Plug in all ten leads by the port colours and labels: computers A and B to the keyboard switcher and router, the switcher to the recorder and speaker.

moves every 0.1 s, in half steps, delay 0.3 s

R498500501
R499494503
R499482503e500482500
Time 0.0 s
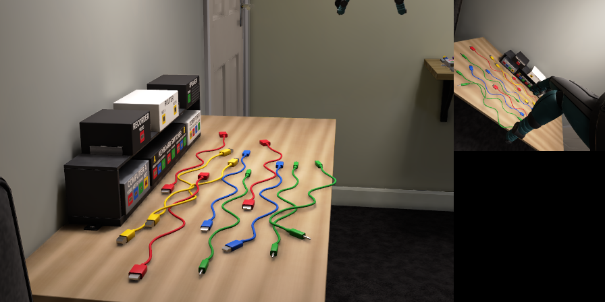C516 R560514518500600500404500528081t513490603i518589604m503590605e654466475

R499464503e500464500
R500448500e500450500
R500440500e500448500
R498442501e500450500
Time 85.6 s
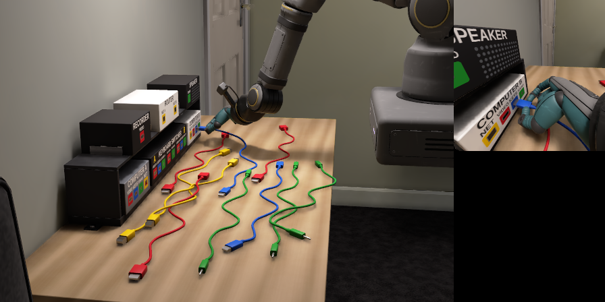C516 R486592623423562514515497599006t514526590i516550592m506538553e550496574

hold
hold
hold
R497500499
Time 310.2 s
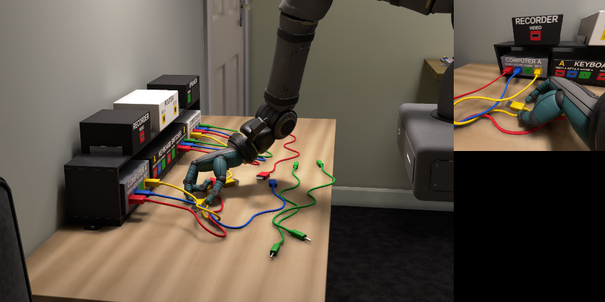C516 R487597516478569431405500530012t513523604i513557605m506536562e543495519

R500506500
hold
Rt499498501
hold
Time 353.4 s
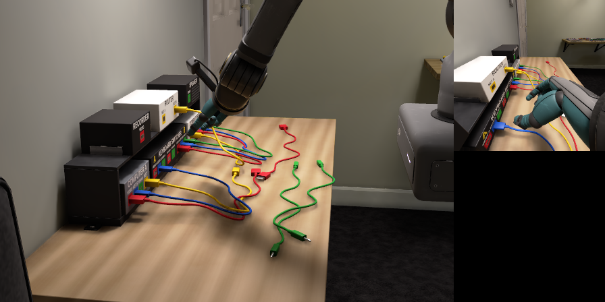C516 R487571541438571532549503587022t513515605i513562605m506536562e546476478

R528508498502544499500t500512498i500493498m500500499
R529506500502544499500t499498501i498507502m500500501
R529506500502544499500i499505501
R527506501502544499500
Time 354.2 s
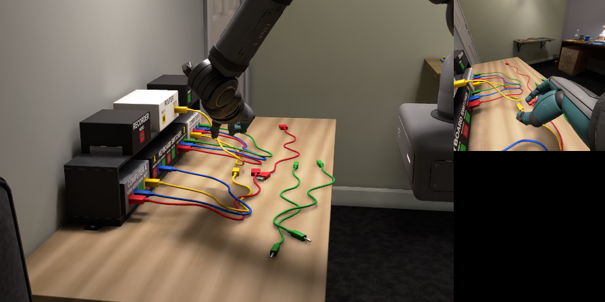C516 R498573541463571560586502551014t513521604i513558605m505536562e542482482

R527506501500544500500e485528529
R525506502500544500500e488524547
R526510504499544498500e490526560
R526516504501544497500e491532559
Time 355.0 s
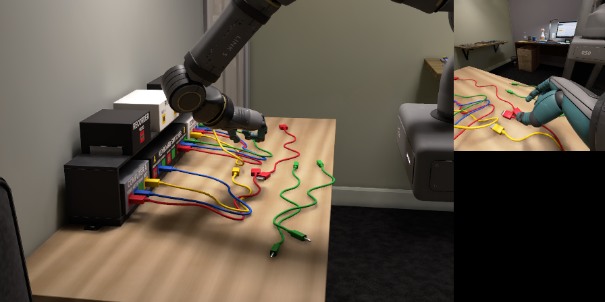C516 R510576542505570572600500493016t512520604i513559605m505536562e537492494

hold
R500504500
hold
hold
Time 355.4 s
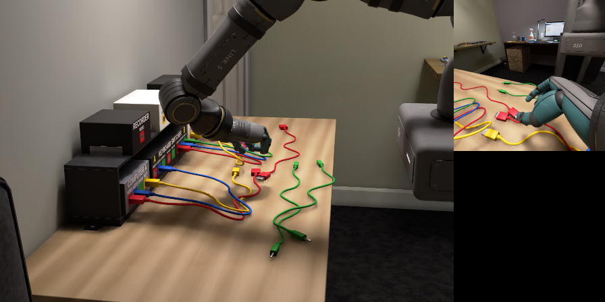C516 R512582542512569571599500483016t512520604i513559605m505536562e536498500

hold
R502502510496498500500
R503506521490496502500
R507512539477494504500
R509518553469490505500
R511524568462488504500
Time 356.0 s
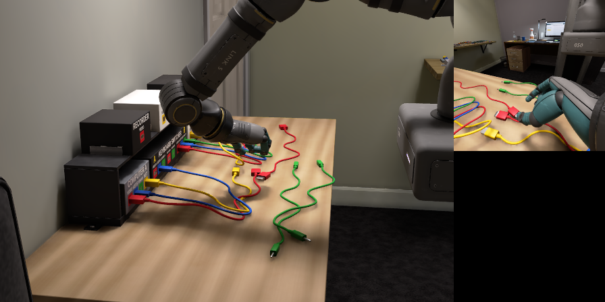C516 R512583543512571570599500484016t512520604i513559605m505536562e536498500

R512526569460488505500
R509532564464490503500
R508536551470490502500e519520557
R506540532481494502500
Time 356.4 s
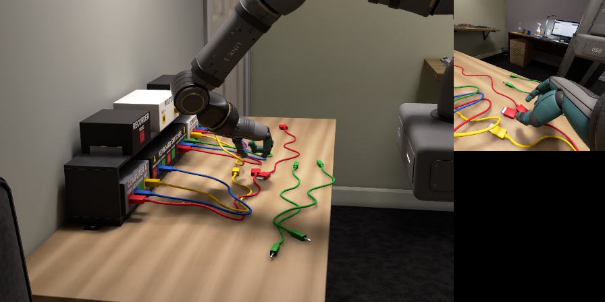C516 R513586550507581558599500489016t512520604i513559605m505536562e538496507

R502536514
R500530504
R500520500
R499510498
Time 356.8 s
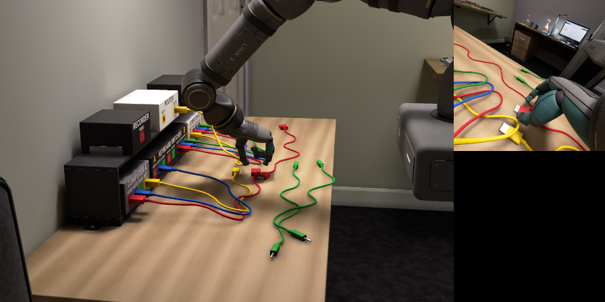C516 R514594560503591541600500494016t512520604i513559605m505536562e541500518

R500504496
R499502494506500499500
R500502489515500500500t499499500
R500504485526500499500
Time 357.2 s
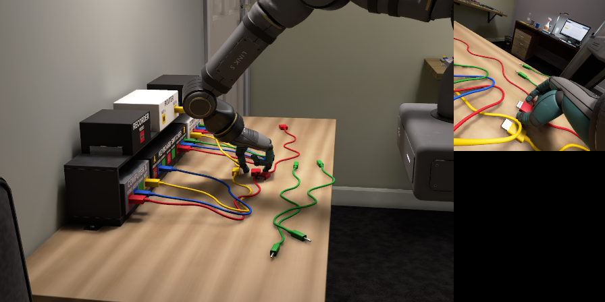C516 R514597560502591541600500494015t513520604i513559605m505536562e541503518

R500504480532500499500
R499504483531500497500
R500504485528500498500t498499500
R499500487530500498500
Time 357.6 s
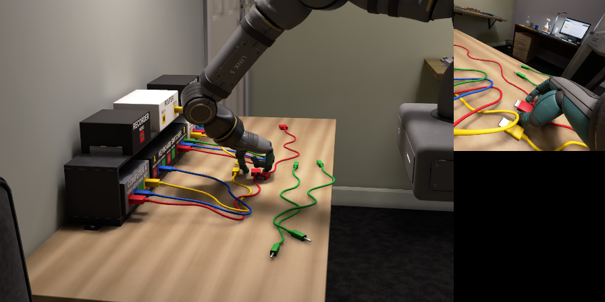C516 R514597558502587550600500495016t514519604i513559605m505536562e540503516

R501498487532500499500
R500500491525500497500
hold
R500504500504500500500t501500500
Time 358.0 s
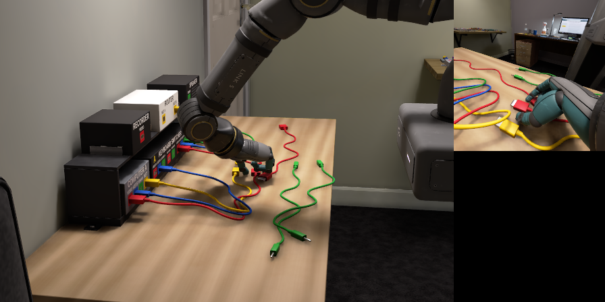C516 R514597556503576565600500495016t513519604i513559605m505536562e537505510

R501506502
hold
hold
Rt499501500
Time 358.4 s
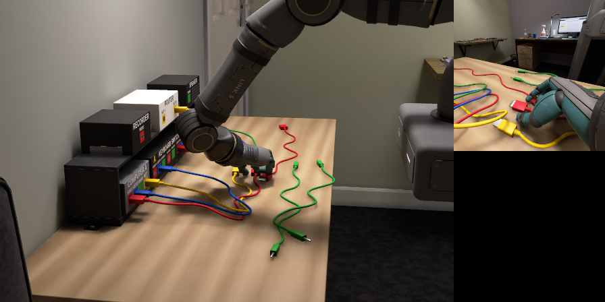C516 R514597555504569572600500495016t513519604i513559605m505536562e535508506

R500504500
hold
Rt499502500i499499500
Rt499505500i499497500
R501502502i499496500
Rt499505500
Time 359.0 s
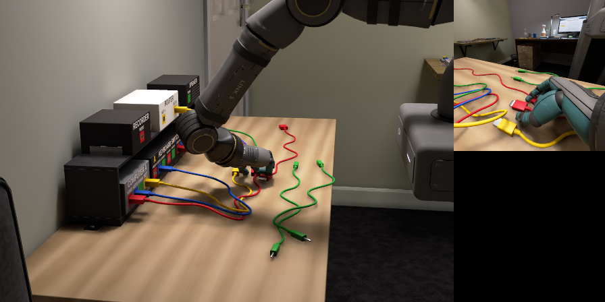C516 R514597555503569572600500495016t514519604i513559605m505536562e535508506

Rt499504500i500495500
Rt499504500i500495500
Rt499504500i500494500
Rt499505500i500494500
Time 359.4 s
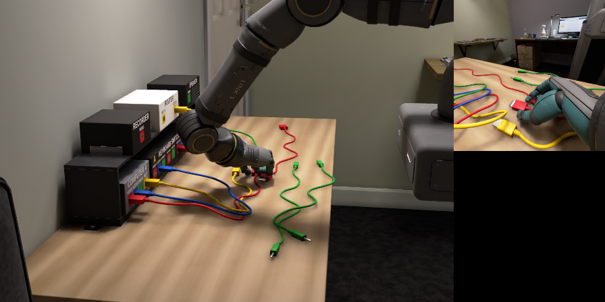C516 R514597555504569572600500495011t513524605i513557605m505536562e535508506

Rt500504498i501494498
Rt500510497i501488496m500500498
Rt501516494i502482493m500500497
Rt501517494
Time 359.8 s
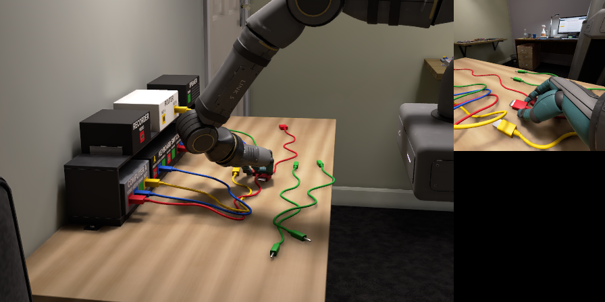C516 R514597555504569572600500495007t513526605i513555606m505536562e535508506

Rt501518494i503483494m500500497
Rm500500497
hold
hold
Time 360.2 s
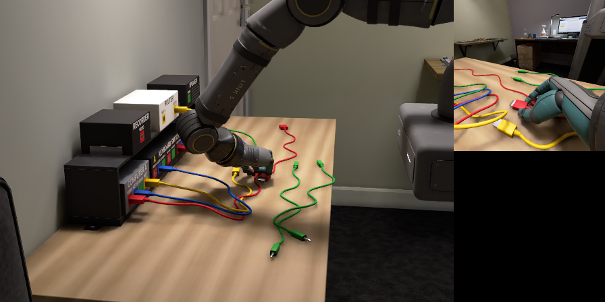C516 R514597556504569572600500495006t513527604i513553605m505536559e535508506

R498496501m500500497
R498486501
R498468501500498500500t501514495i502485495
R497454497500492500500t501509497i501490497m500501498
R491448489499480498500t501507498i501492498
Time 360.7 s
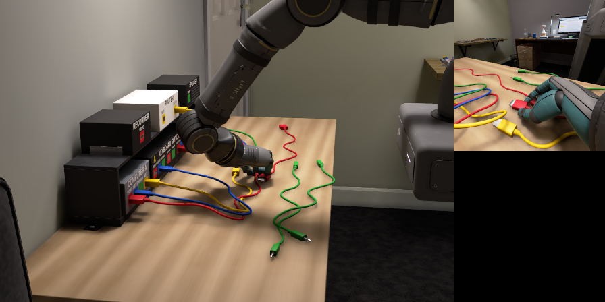C516 R514597555504569572600500495005t514527604i513553605m506536556e535508506

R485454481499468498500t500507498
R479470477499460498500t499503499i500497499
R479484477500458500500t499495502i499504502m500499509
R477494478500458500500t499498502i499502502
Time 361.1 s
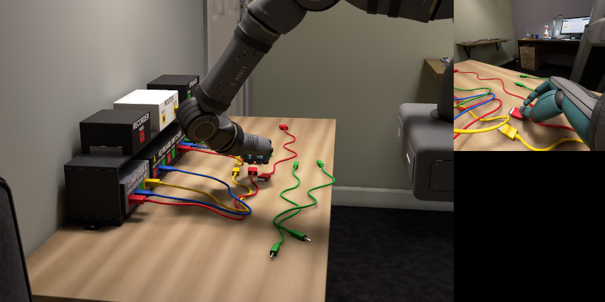C516 R513590555500569572600500500000t514533602i514546603m506537553e536501505

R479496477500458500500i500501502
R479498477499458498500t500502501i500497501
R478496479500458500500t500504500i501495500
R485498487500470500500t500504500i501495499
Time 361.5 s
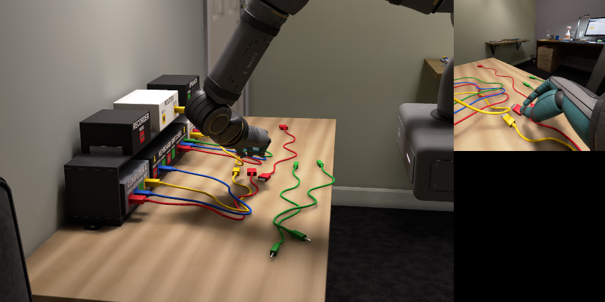C516 R509586551482570570597500525000t513532604i513548605m506536559e537493500

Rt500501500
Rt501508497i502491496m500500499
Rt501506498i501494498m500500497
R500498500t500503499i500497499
